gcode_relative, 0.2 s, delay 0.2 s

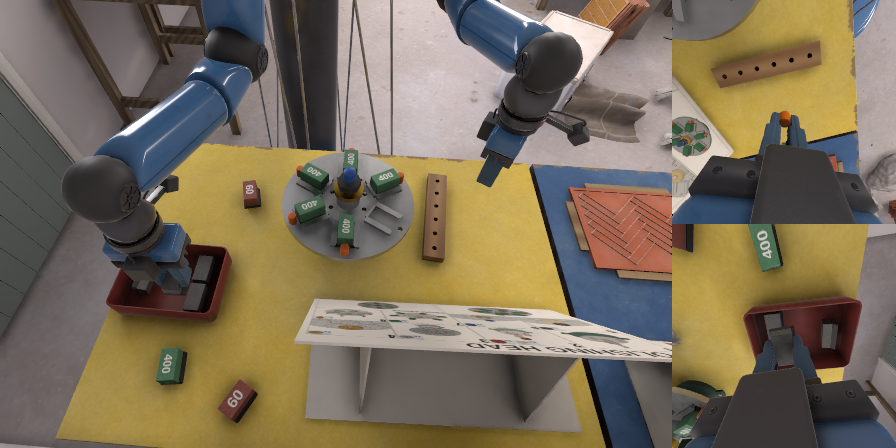R 323 -550 90, 0 0 -100, -60 -80 0, 26. L 488 -1 127, 0 0 -100, -35 94 0, 14. Base. Camera 686 -496 645, -44 33 -84, 59 81 1

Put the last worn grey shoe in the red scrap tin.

T1 G91 G1 X-1.9 Y-4.8 Z-1.2 A-0.1 B0.3 C-0.6 S1.2
T2 G91 G1 X0.0 Y0.0 Z0.0 A0.0 B0.0 C0.0 S0.0
